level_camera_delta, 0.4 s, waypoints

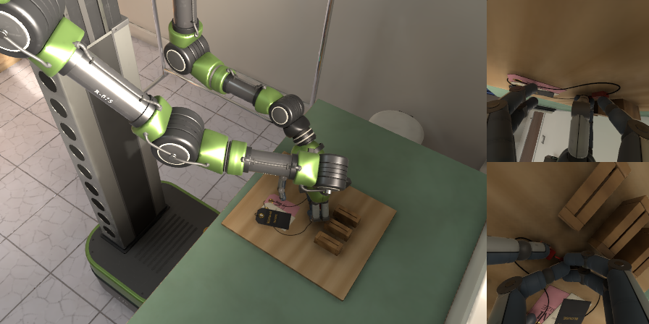R 204 1036 661, 5 99 -15, 19 -15 -97, 0, tips 0 -6 128, 12 4 130, -12 -2 128. L 174 1013 704, -11 66 -74, 99 8 -7, 90, tips 0 54 146, 12 -53 147, -12 -53 147. Base. Camera 1865, 1 78 63, 100 -1 0

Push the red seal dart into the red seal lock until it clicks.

R502501503500500500501t500515489i500486491m500492494 L498506500501500503499t500499500i500500500m500500500 B500500500
